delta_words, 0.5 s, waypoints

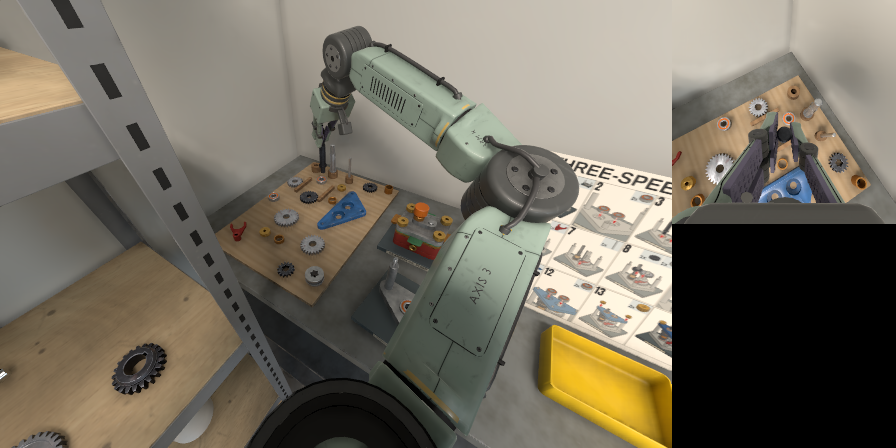R -38 296 650, -24 85 48, 89 -1 46, 14. Base. Head 3 44. Camera 490, 0 69 72, 100 0 0

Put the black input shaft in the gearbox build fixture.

R right 101 up 10 near 177 tipnear 1 ccw 15 close 7 B500500500
